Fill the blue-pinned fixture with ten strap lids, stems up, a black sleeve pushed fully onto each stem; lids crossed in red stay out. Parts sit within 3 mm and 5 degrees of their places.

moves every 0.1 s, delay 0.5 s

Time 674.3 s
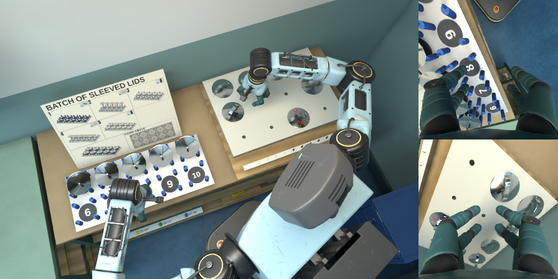C569 R535773395501600499417501556025t519479631i519521631m481520631r481479631e608728387 L444779297500600500494500400083t518550632i519451632m481451632r481549632e444721221

hold
hold
hold
R501511499500502500500
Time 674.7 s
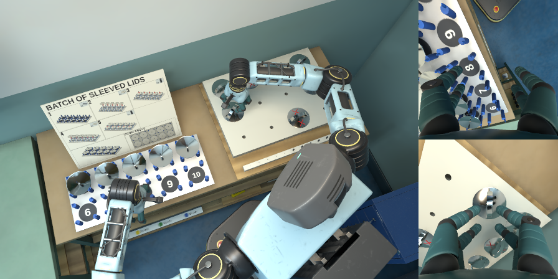C569 R525783394501600500416501555025t519479631i519521631m481520631r481479631e601732386 L444779297500600500494500400087t518552631i519449632m481448632r481551631e444721220

R501521499500503500500
R501529499
R501529499500502500500
R501521499
R501512500
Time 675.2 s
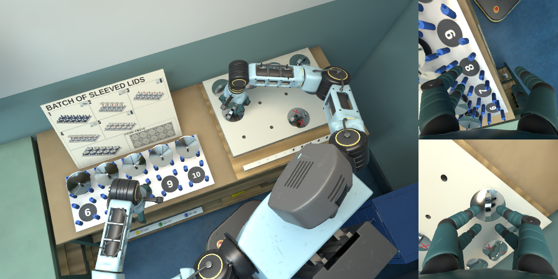C569 R525784394500600500416500555025t519479631i519521631m481520631r481479631e601733386 L444779297500600500494500400087t518552631i519449632m481448632r481552631e444721220

hold
hold
R501500499
hold
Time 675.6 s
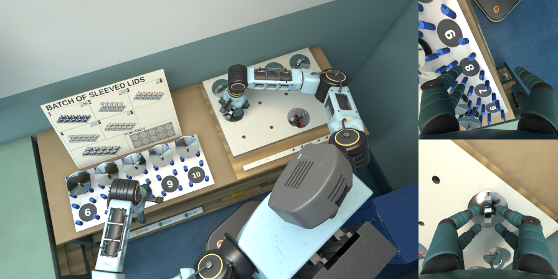C569 R525793394500600500418500557025t519479631i519521631m481520631r481479631e601736385 L444779297500600500494500400087t518552631i519449632m481448632r481552631e444721220

Rt500506500i500495500m500496501r500505500
hold
Rt500506500i500495500m500496500
Rt500506500i500495500m500494500r500505500
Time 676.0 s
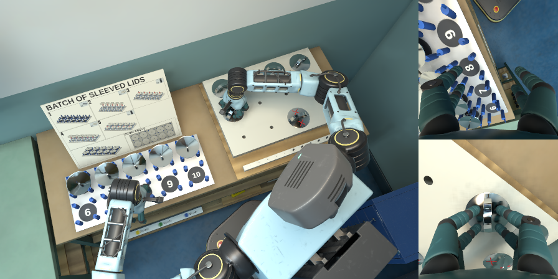C569 R525795394500600500418500557025t519479631i519521631m481520631r481479631e601736385 L444779297500600500494500400087t518552631i519449632m481448632r481552631e444721220

Rt500506500i500495500m500494500r500505500
Rt500506500i500495500m500495500r500505500
Rt500506500i500495500m500494500r500505500
Rt500505500i500495500m500494500r500505500
Ri500495500m500494500r500505500
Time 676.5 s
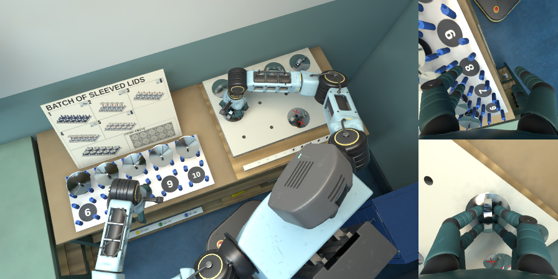C569 R525795394500600500418500557012t519487631i519515631m481515631r481485631e601736385 L444779297500600500494500400087t518552631i519449632m481448632r481552631e444721220

Rt500501499i500499499m500499499r500502500
Rt500509495i500488494m500489494r500511494
Rt500516491i500477487m500478487r500522488
Rt500521488i500470481m500471481r500529481
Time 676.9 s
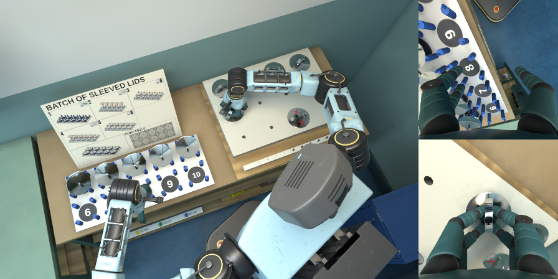C569 R525795394500600500418500557001t519493632i519510631m481509631r481490631e601736385 L444779297500600500494500400087t518552631i519449632m481448632r481552631e444721220

Rt500519489r500527483
R501496500 L502498502501499498500
R501490500 L505496507502498494500
R501479500 L509493514504495488500
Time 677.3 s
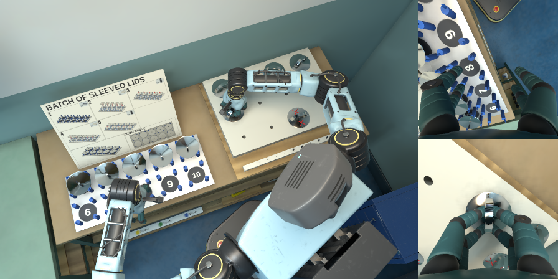C569 R525795394500600500418500557000t519496630i519508630m481506630r481493630e601736385 L444779297500600500494500400087t518552631i519449632m481448632r481552631e444721220

R501468499e500487505 L514489521506493482500
R497464496496501503500 L517487526508490477500
R491467490489502509500 L519485530509489474500
R485473483483503516500 L520485531510489472500
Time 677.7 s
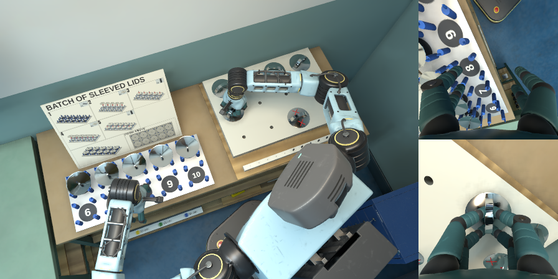C569 R525794394500600500418500557000t519497630i519507630m481505630r481495630e601736385 L444778298502600501495501400087t518552631i519449632m481448632r481552631e444721221

R481476479478503520500 L520484532510489472500
R479478477476504522500 L521484532510489472500
R478478476475504523500 L521484532510489472500
R477478476474504524500m500474483 L521486532510488472500
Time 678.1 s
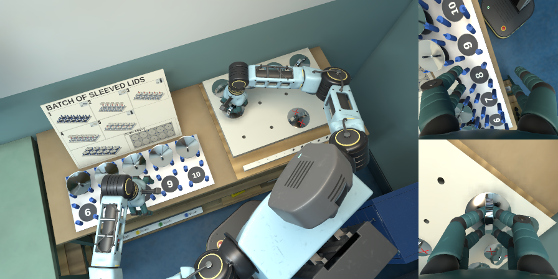C569 R524784393497600497419500558000t519497630i519507630m481505630r481495630e602732386 L449775306524597509505508400088t518552631i519449632m481448632r481552631e443722224

R477478476474504524500 L520486532510488472500
R477478476474504524500 L521486531510488472500
R477478476474504524500 L521485531510489472500
R477479475474504524500 L521486531510489472500
